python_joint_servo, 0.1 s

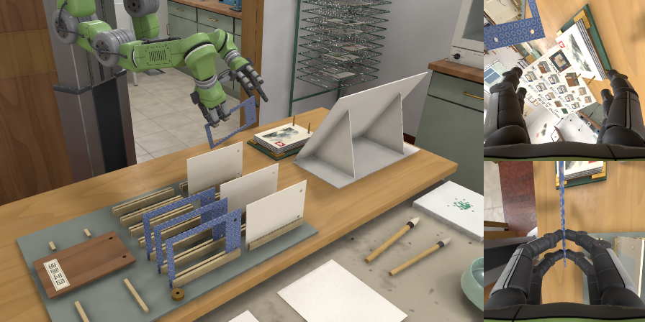R joints 12 -19 83 39 81 -140 84, 482 -168 163, -3 45 -89, 83 -49 -27, 0, tips 18 -7 146, 18 6 146, -18 6 146, -18 -7 146. L joints 1 -30 26 112 47 -66 -51, 511 102 158, 75 -39 -53, -11 72 -69, 126, tips 19 74 146, 18 -74 147, -18 -74 147, -18 74 147. Torso joints 814. Base. Camera 979 -1184 651, -33 81 -49, 92 39 2
right.servo_j([0.202, -0.336, 1.456, 0.688, 1.422, -2.443, 1.462])
right.gripper.move(0.000)
right.move_thumb(0.018, -0.007, 0.146)
right.move_index(0.018, 0.006, 0.146)
right.move_middle(-0.018, 0.006, 0.146)
right.move_ring(-0.018, -0.007, 0.146)
left.servo_j([0.013, -0.522, 0.450, 1.950, 0.820, -1.159, -0.884])
left.gripper.move(0.126)
left.move_thumb(0.019, 0.074, 0.146)
left.move_index(0.018, -0.074, 0.147)
left.move_middle(-0.018, -0.074, 0.147)
left.move_ring(-0.018, 0.074, 0.147)
torso.move(0.814)
base.move(0.000, 0.000, 0.000)

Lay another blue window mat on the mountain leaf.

right.servo_j([0.106, -0.304, 1.394, 0.667, 1.461, -2.308, 1.509])
right.move_thumb(0.019, 0.009, 0.137)
right.move_index(0.018, -0.015, 0.133)
right.move_middle(-0.018, -0.016, 0.134)
right.move_ring(-0.018, 0.016, 0.133)
left.servo_j([0.014, -0.529, 0.464, 1.947, 0.822, -1.163, -0.881])
left.move_thumb(0.019, 0.073, 0.147)
left.move_index(0.018, -0.073, 0.147)
left.move_ring(-0.018, 0.073, 0.147)
torso.move(0.813)
